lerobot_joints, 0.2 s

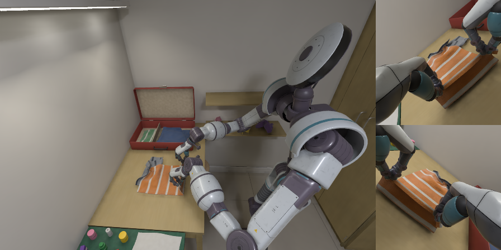R joints 24 36 -31 112 24 -72 29, 615 -189 96, 0 0 -100, 99 17 0, 0, tips 19 49 153, 30 57 153, 6 64 155. L joints 48 32 -65 107 21 -74 54, 619 7 96, -1 -1 -100, -98 21 1, 0, tips 21 -49 153, 31 -60 154, 6 -63 154. Torso joints 569. Base. Camera 441 740 1056, 10 -82 -56, -99 -9 -6
{"right_j1.pos": 23.9, "right_j2.pos": 36.4, "right_j3.pos": -30.7, "right_j4.pos": 111.6, "right_j5.pos": 23.7, "right_j6.pos": -72.1, "right_j7.pos": 29.4, "right_grip.pos": 0, "right_thumb_x.pos": 19.0, "right_thumb_y.pos": 48.7, "right_thumb_z.pos": 152.8, "right_index_x.pos": 29.8, "right_index_y.pos": 57.4, "right_index_z.pos": 153.1, "right_middle_x.pos": 6.0, "right_middle_y.pos": 63.6, "right_middle_z.pos": 154.8, "left_j1.pos": 47.5, "left_j2.pos": 31.8, "left_j3.pos": -64.7, "left_j4.pos": 107.3, "left_j5.pos": 21.4, "left_j6.pos": -73.8, "left_j7.pos": 54.3, "left_grip.pos": 0, "left_thumb_x.pos": 20.7, "left_thumb_y.pos": -49.4, "left_thumb_z.pos": 153.2, "left_index_x.pos": 30.6, "left_index_y.pos": -59.8, "left_index_z.pos": 153.9, "left_middle_x.pos": 6.1, "left_middle_y.pos": -63.2, "left_middle_z.pos": 154.4, "t1.pos": 569.4, "forward.pos": 0.0, "left.pos": 0.0, "turn_left.pos": 0.0}

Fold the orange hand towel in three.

{"right_j1.pos": 25.9, "right_j2.pos": 35.2, "right_j3.pos": -31.0, "right_j4.pos": 108.4, "right_j5.pos": 23.9, "right_j6.pos": -71.1, "right_j7.pos": 28.1, "right_grip.pos": 0, "right_thumb_x.pos": 24.9, "right_thumb_y.pos": 75.6, "right_thumb_z.pos": 141.3, "right_index_x.pos": 28.5, "right_index_y.pos": 42.5, "right_index_z.pos": 146.1, "right_middle_x.pos": 6.8, "right_middle_y.pos": 53.7, "right_middle_z.pos": 149.7, "left_j1.pos": 48.3, "left_j2.pos": 30.9, "left_j3.pos": -64.3, "left_j4.pos": 104.2, "left_j5.pos": 21.7, "left_j6.pos": -72.2, "left_j7.pos": 52.9, "left_grip.pos": 0, "left_thumb_x.pos": 24.4, "left_thumb_y.pos": -77.1, "left_thumb_z.pos": 141.4, "left_index_x.pos": 28.2, "left_index_y.pos": -43.5, "left_index_z.pos": 146.5, "left_middle_x.pos": 6.6, "left_middle_y.pos": -54.7, "left_middle_z.pos": 149.9, "t1.pos": 569.5, "forward.pos": 0.1, "left.pos": 0.0, "turn_left.pos": 0.0}
